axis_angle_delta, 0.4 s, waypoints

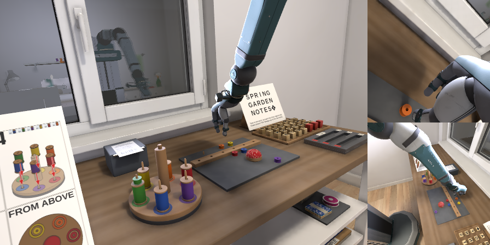R 722 -22 76, 0 0 -100, 100 -6 0, 16, tips 15 25 125, 15 69 126, 7 43 74. Base. Camera 97 427 323, 87 -42 -26, -45 -89 -9

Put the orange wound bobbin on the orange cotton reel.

position: -0.1 0.1 -5.2; rotation: -0.06 -0.98 0.20 0.5; gripper: 1.6; thumb: 0.1 0.0 0.0; index: 0.0 0.0 0.0; middle: 0.0 0.0 0.0
base: 0.0 0.0 0.0
